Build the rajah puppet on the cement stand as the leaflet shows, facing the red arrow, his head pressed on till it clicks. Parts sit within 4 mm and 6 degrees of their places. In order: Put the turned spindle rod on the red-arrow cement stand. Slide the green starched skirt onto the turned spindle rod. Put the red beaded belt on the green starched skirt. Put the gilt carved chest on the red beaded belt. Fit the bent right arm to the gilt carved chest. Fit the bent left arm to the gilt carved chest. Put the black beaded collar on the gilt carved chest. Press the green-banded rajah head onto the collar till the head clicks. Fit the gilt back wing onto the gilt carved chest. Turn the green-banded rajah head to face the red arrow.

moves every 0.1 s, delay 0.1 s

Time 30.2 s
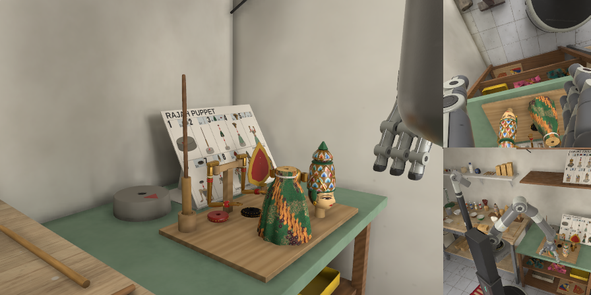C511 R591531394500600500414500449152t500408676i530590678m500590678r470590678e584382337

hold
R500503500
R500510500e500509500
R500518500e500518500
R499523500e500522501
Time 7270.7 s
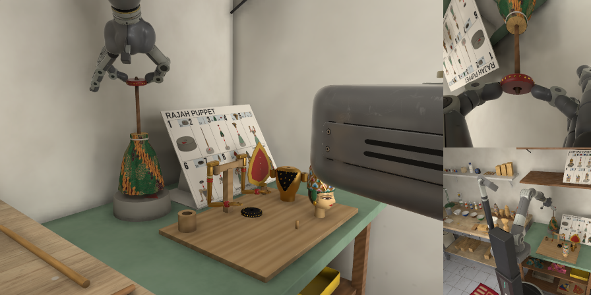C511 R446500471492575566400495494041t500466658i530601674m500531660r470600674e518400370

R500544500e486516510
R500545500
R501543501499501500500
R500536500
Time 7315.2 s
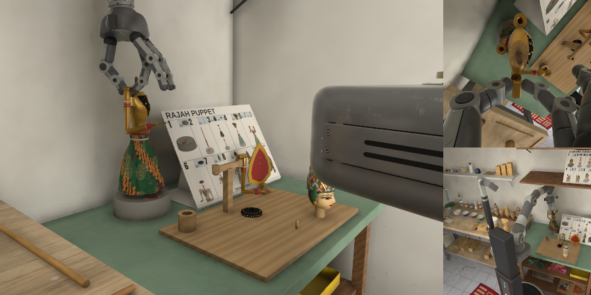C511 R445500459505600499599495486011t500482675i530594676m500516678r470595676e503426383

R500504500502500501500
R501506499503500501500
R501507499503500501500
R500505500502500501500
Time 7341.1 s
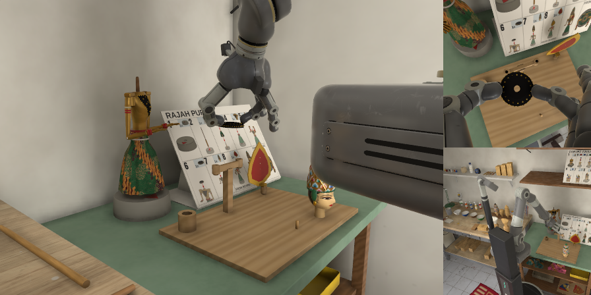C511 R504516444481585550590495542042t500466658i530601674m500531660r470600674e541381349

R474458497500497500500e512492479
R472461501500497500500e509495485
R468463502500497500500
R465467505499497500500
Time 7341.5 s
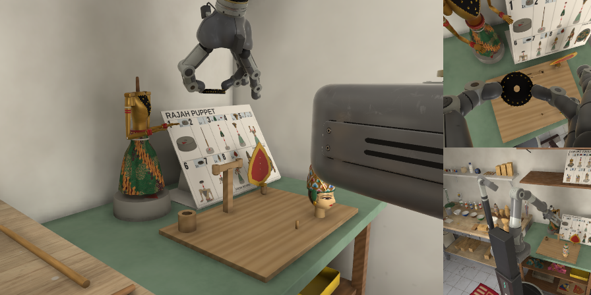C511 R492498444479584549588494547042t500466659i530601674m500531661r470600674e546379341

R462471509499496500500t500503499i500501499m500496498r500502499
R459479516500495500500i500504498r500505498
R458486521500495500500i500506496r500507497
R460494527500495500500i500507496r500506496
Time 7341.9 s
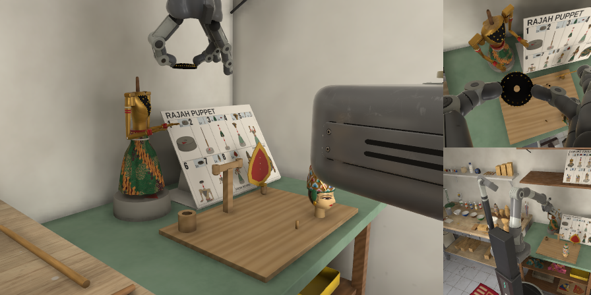C511 R477487448477585548586495551042t500466659i530602673m500531660r470602673e541380344

R463501531501495501500r500504497
R470507534501495501500
R477511533500495501500m500495498r500501500
R485510527501496501500t500504498i500498501r500498501
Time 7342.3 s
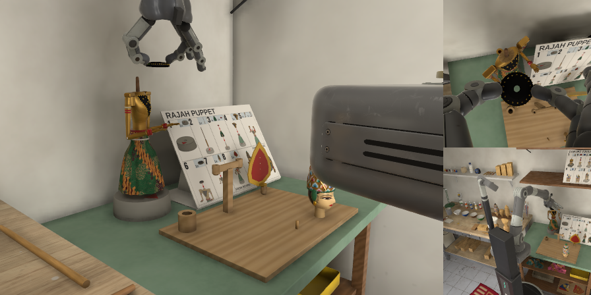C511 R461487461474585546582494557042t500466659i530608669m500531660r470608669e530387355

R493507518501498501500i500496502m500494498r500495503
R498503508i500494503r500494503
R500501502i500495503r500495503
Ri500496502
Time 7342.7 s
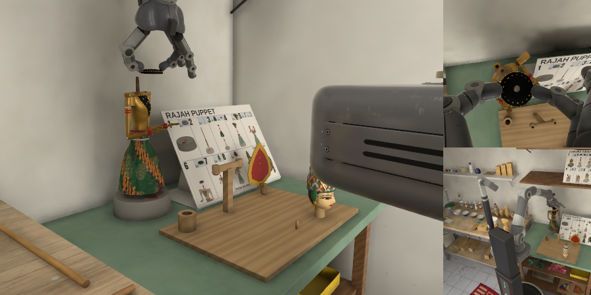C511 R456490470472585544580495560042t500466659i530605671m500531660r470604671e526392363

hold
R500499500
R494499501
R486498503501500499500
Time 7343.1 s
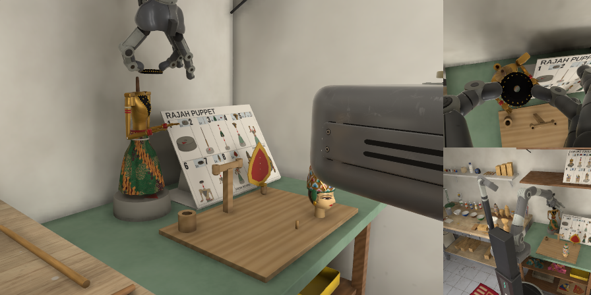C511 R455490470472585545580495560042t500466658i530601673m500531660r470601673e525392363

R479498504
R478499503501500499500
R486502502
R494505501
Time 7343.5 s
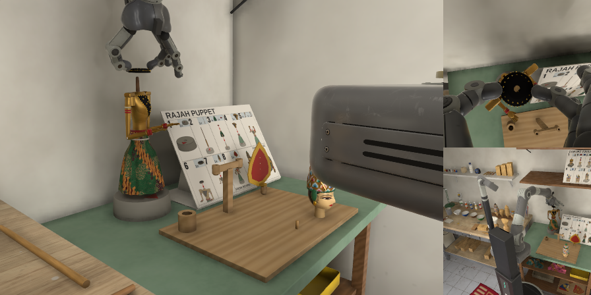C511 R447489471473585546579493560042t500466658i530600673m500531660r470601673e521396364

R499506501
R500507500
R501506500
R501504500
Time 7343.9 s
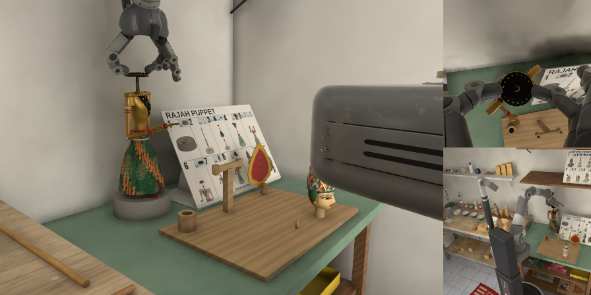C511 R447492472473585546579493560042t500466658i530600673m500531660r470601673e519397365

R500502500
hold
hold
hold
R500502500
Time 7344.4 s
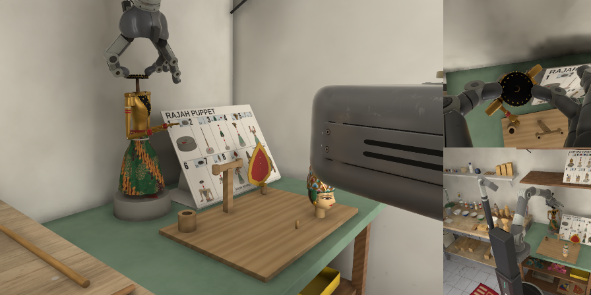C511 R447493472473585546579493560042t500466658i530600673m500531660r470601673e519397365

R500506500
R499511500
R499513501499500500500
R499513501
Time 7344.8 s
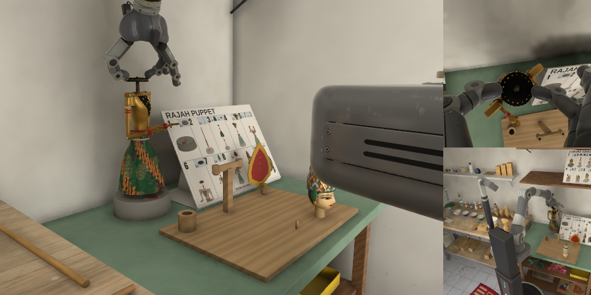C511 R446496472473585546579493560042t500466658i530600673m500531660r470601673e518398366

R499511501
R500508500
R500505500
hold
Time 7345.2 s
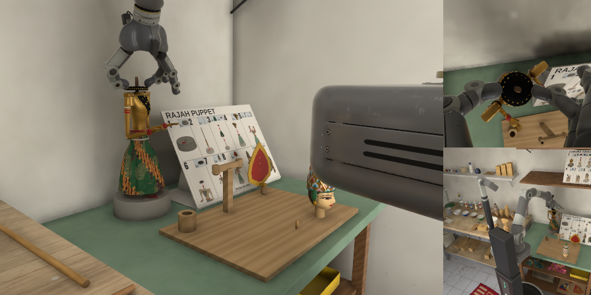C511 R446501472473585545579493560042t500466658i530600673m500531660r470601673e516400368

hold
hold
Rt500503499m500495499r500499500
Rt500501500m500498500
Rt500499500m500501500r500501500
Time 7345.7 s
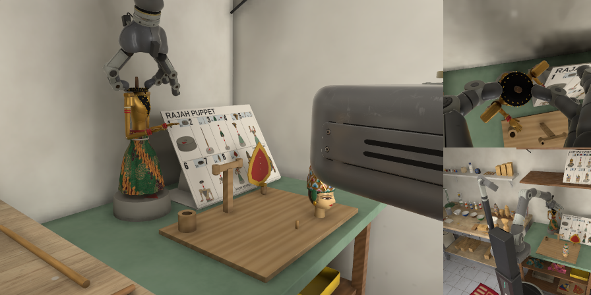C511 R446501472473585545579493560042t500466659i530600673m500531661r470600673e516400368

Rt500497500m500502500r500501500
Rt500496500m500504500
Rt500497500i500509495m500503500r500508495
Rt500497502i500514491m500505504r500515490
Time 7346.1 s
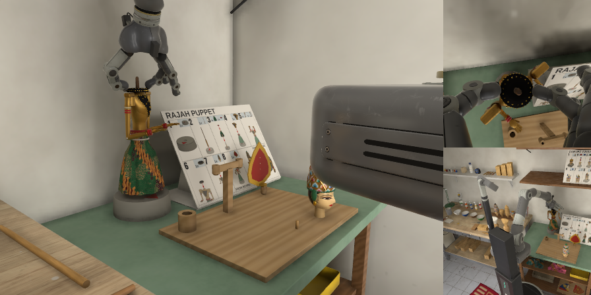C511 R446501472473585545579493560048t500463659i530602672m500534661r470603673e516400368

Rt500497504i500515490m500504505r500516489
R500499500i500513491r500513491
R500498500t500499502r500509493
R500497499i500506495r500507495
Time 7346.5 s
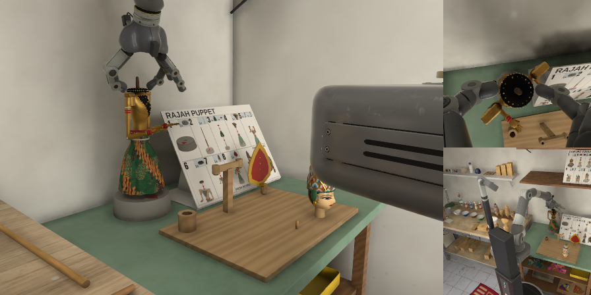C511 R446501472473585545579493560055t500460662i530619661m500538665r470620661e516400368

R502494497i500505496
R503491495
R505486492t500500501i500503498
R506482491t500500501
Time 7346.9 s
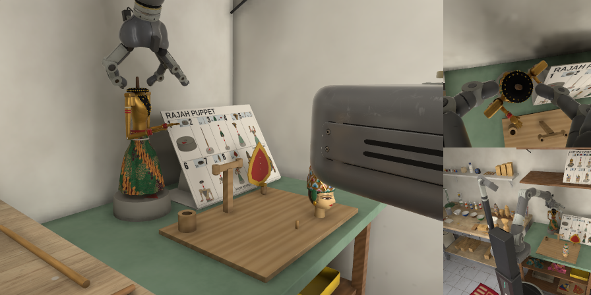C511 R447498470473585545579493560055t500460663i530624657m500538666r470624657e517398366

R505483492
R504489494
R502496497
hold
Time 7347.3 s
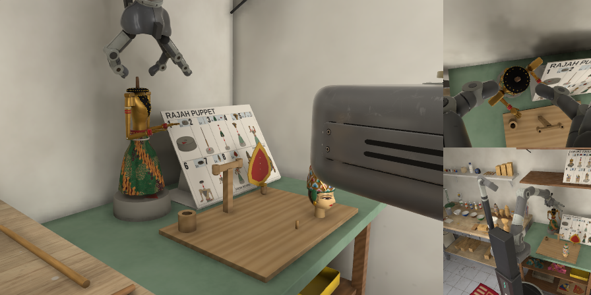C511 R449492467473585545579493560055t500460664i530625657m500538666r470624657e521394362

hold
hold
hold
hold
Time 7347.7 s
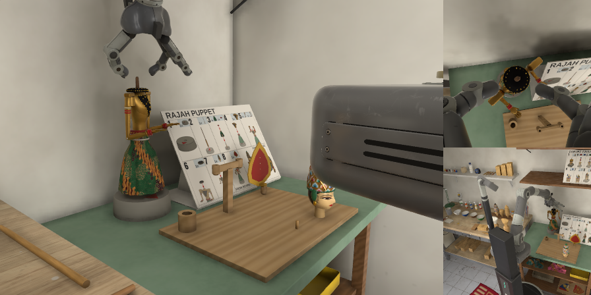C511 R449492467473585545579493560055t500460664i530625657m500538666r470624657e521394362

hold
hold
hold
hold
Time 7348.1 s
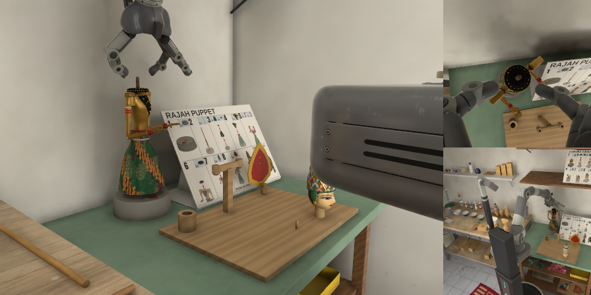C511 R449492467473585545579493560055t500460664i530625657m500538666r470624657e521394362

hold
hold
Rt500499501m500501501
Rt500489508m500510507
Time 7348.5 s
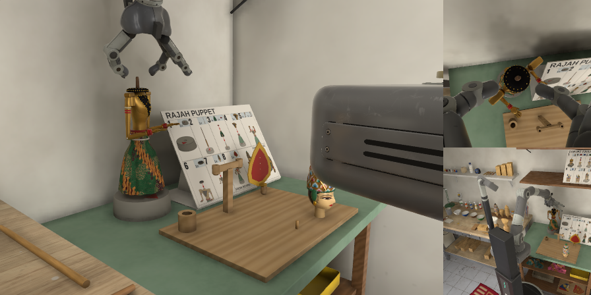C511 R449492467473585545579493560055t500460664i530625657m500539666r470624657e521394362

Rt500470514m500529513
Rt500456512m500540512
Rt500460505m500536506
hold
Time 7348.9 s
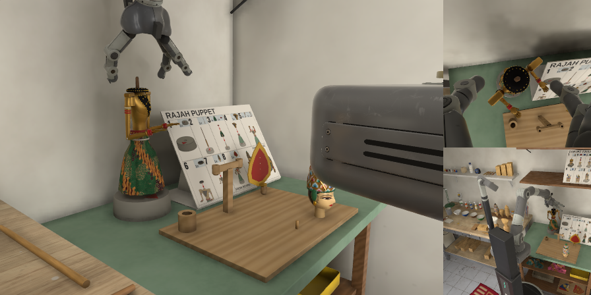C511 R449492467473585545579493560124t500426678i530625657m500573679r470624657e521394362

Rm500512498
Rt500495499
hold
Rt500500499m500499500
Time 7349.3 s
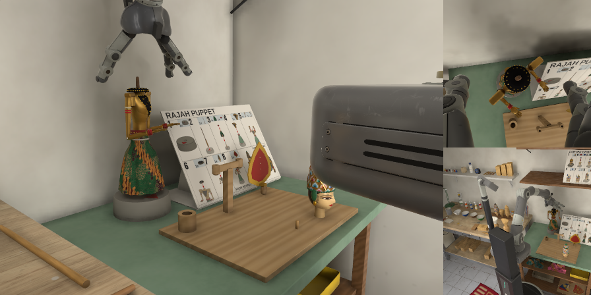C511 R449492467473585545579493560152t500408676i530625657m500590678r470624657e521394362

R504500500498499499500t500510500m500489500
R510500499496498498500t500511500m500488500
R522499498493496497500t500511500m500489500
R534499496490495496500t500509499m500489499
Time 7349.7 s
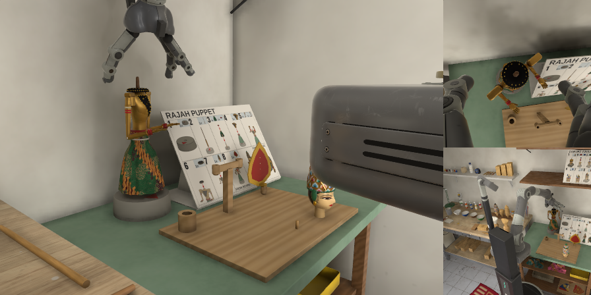C511 R454492466474588539577494563135t500419677i530625657m500578678r470624657e524393364

R542500494489494495500t500507500m500489500
R546502493490494494500t500506500m500489500
R549503493491495494500t500506499m500488500
R551505492492495494500t500507499m500488500
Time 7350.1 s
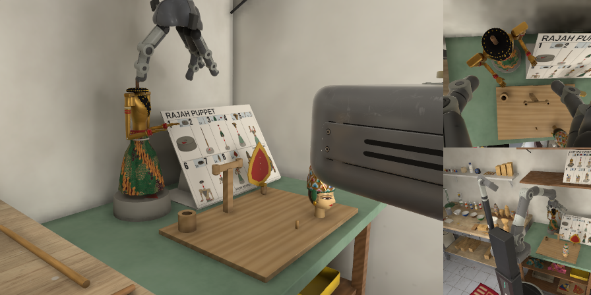C511 R471492463478594526572498569117t500426677i530625657m500566678r470624657e531391366

R552505493494495495500t500508499m500488500
R553507492495495496500t500509500m500495500
R552508492496496497500t500509500m500495500
R551509492498496498500t500509500m500496500
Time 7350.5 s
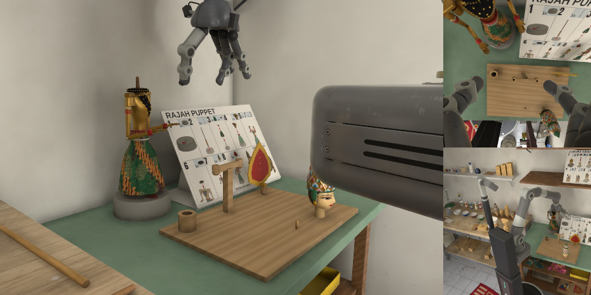C511 R494495459482597517567499575096t500434676i530625657m500554678r470624657e540388365

R551511492499496499500t500510500
R551512491500497501500t500501500m500499500
R550513491501497502500t500501500i500498502m500494499r500498501
R550515492501496503500t500502500i500500499m500499500r500500499
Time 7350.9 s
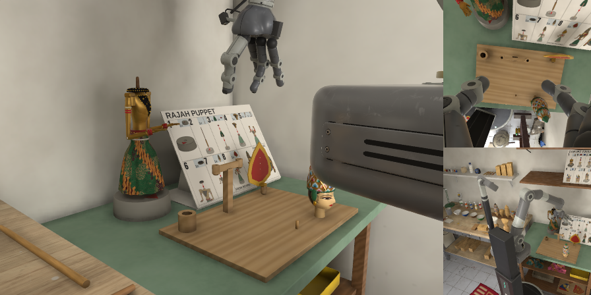C511 R519501455480597516562500579086t500441676i530624657m500550678r470624658e552383361

R549517492502496505500t500504500r500501499
R549519492504497506500t500504500i500501499
R548520492505497507500t500501500m500499500
R546522492506497509500t500503500i500502498m500494500r500496503
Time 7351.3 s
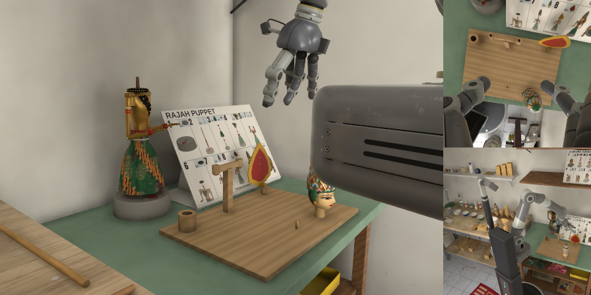C511 R540509451470593520557501582082t500445676i530622660m500550678r470625657e561382360

R544524493507497510500i500504497m500501500r500500501
R541525493507497511500
R538526493507497512500i500503497
R535528494508497513500e544517524
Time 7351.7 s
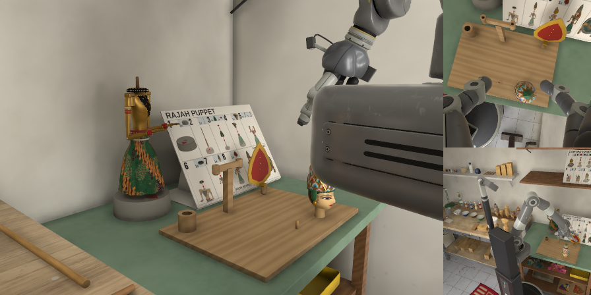C511 R556518448456586527553501585079t500446676i530624658m500549678r470624658e571384365

R534530494508497514500
R533532494508497515500
R530533495509497515500
R526533495509497515500
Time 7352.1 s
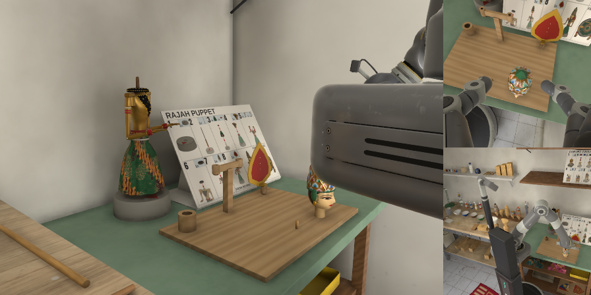C511 R571532445438571534549501587080t500447676i530624657m500550678r470624657e592394376

R521531496508498514500
R515523497506499510500
R509514498504499506500
R503506498501500503500
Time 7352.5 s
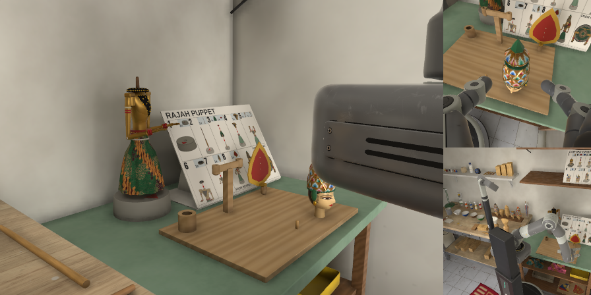C511 R579543444425554539546499589080t500447676i530624657m500550678r470624657e617414383

R501502499
hold
R500500500500500500500
hold
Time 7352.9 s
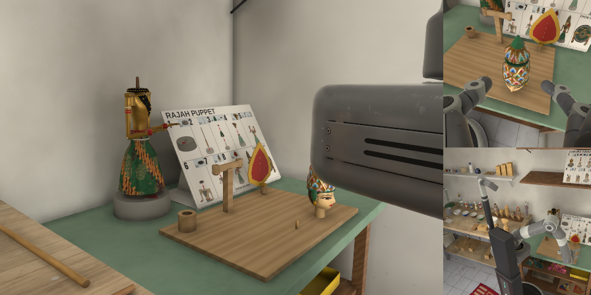C511 R579544444425553539546500589080t500447676i530624657m500550678r470624657e618415383

hold
R498501501
R495503502
R490506504
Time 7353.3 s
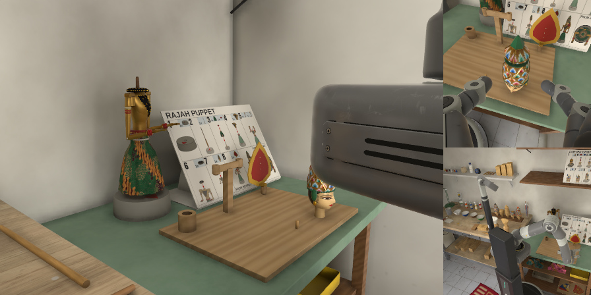C511 R579544444425553539546500589080t500447676i530624657m500550678r470624657e618416383

R486509507
R483512509
R481514509
R482513509
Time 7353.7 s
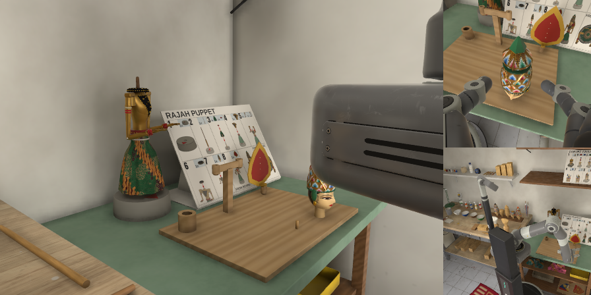C511 R572549447425553539546500589080t500447676i530624657m500550678r470624657e617419387

R482512508
R486509507
R490506504
R495503502
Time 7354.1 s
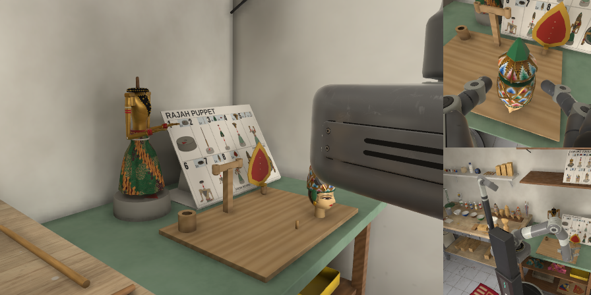C511 R565554451425553539546500589080t500447676i530624657m500550678r470624657e615424392

hold
hold
R500500500t500505500m500495500
hold
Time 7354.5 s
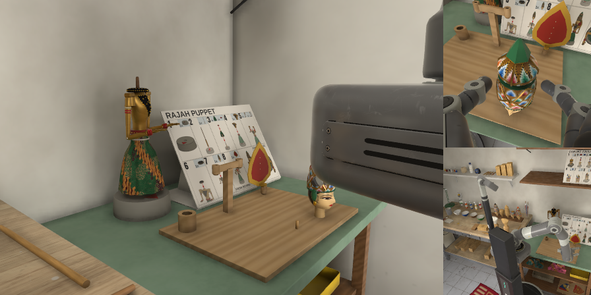C511 R565554451425553539546500589080t500447676i530624657m500550678r470624657e615424393

Rt500505500m500495500
Rt500505500m500495500
Rt500505500m500495500
Rt500505500m500495500
